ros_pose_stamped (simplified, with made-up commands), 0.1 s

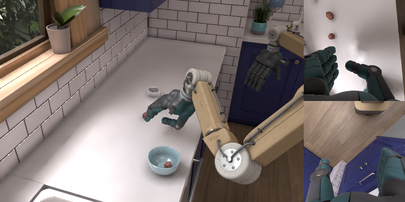R 662 -241 47, 0 0 -100, 0 100 0, 156, tips 0 -96 181, 43 93 184, 14 93 184, -14 93 184, -43 93 184. L 509 466 84, 39 21 -90, -79 -42 -44, 30, tips 0 -13 164, 43 -68 184, 14 -68 184, -14 -68 184, -43 -68 184. Camera -304 955 787, 75 -39 -53, -45 -89 1
right_pose: {position: {x: 0.6621, y: -0.2415, z: 0.0474}, orientation: {x: 0.000, y: -1.000, z: 0.002, w: 0.000}}
right_gripper: {position: 0.1564}
right_thumb: {thumb_x: 0.0000, thumb_y: -0.0958, thumb_z: 0.1806}
right_index: {index_x: 0.0427, index_y: 0.0929, index_z: 0.1837}
right_middle: {middle_x: 0.0142, middle_y: 0.0929, middle_z: 0.1837}
right_ring: {ring_x: -0.0142, ring_y: 0.0929, ring_z: 0.1837}
right_little: {little_x: -0.0427, little_y: 0.0928, little_z: 0.1837}
left_pose: {position: {x: 0.5091, y: 0.4656, z: 0.0838}, orientation: {x: -0.836, y: 0.501, z: -0.115, w: 0.195}}
left_gripper: {position: 0.0296}
left_thumb: {thumb_x: 0.0000, thumb_y: -0.0129, thumb_z: 0.1641}
left_index: {index_x: 0.0427, index_y: -0.0683, index_z: 0.1835}
left_middle: {middle_x: 0.0142, middle_y: -0.0683, middle_z: 0.1835}
left_ring: {ring_x: -0.0142, ring_y: -0.0683, ring_z: 0.1835}
left_little: {little_x: -0.0427, little_y: -0.0683, little_z: 0.1835}

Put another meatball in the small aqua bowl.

right_pose: {position: {x: 0.6624, y: -0.2414, z: 0.0471}, orientation: {x: 0.000, y: -1.000, z: 0.001, w: 0.001}}
left_pose: {position: {x: 0.5563, y: 0.4459, z: 0.0800}, orientation: {x: -0.794, y: 0.565, z: -0.129, w: 0.182}}
left_thumb: {thumb_x: 0.0000, thumb_y: -0.0135, thumb_z: 0.1640}
left_index: {index_x: 0.0427, index_y: -0.0678, index_z: 0.1837}
left_middle: {middle_x: 0.0142, middle_y: -0.0678, middle_z: 0.1837}
left_ring: {ring_x: -0.0142, ring_y: -0.0678, ring_z: 0.1837}
left_little: {little_x: -0.0427, little_y: -0.0678, little_z: 0.1837}
